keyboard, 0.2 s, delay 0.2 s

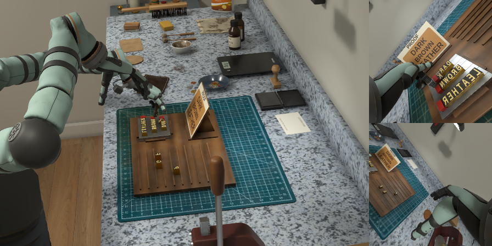R -180 626 1249, 0 100 0, 96 0 27, 81, tips 13 -10 103, 18 89 104, 3 90 105. L -155 899 1669, -1 100 0, -100 -1 -10, 0, tips 42 -74 76, 14 -44 106, 5 -37 63. Base. Camera 952, -3 49 87, 100 6 0

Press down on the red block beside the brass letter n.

L> thumb -1 1 -1 index -1 -4 1
